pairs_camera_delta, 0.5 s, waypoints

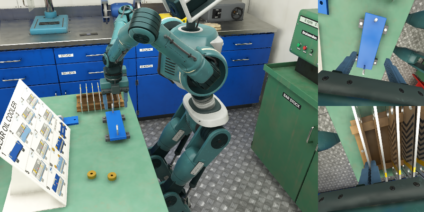R -223 -89 1493, -2 85 52, -97 11 -22, 3. L -183 -4 1213, -2 85 52, 97 -12 22, 72. Base. Camera 750, 2 -85 -52

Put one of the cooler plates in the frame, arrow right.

R: position x=+1 y=-63 z=-60 rotation rx=+1.3 ry=+15.3 rz=-3.6 grip=-3 | L: position x=-10 y=-57 z=-15 rotation rx=-0.2 ry=+12.6 rz=+7.9 | base forward=+0 left=+0 turn_left=+0.0
